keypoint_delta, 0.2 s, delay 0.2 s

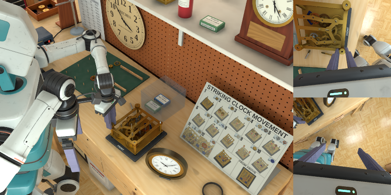R -222 787 582, 0 100 0, 10 0 -100, 128. L -174 1093 943, 0 100 0, -50 0 -87, 24. Base. Camera 1199, -1 70 71, 100 1 0

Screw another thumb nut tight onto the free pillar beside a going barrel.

R500500500 L500499500479501497519501503 B500500500
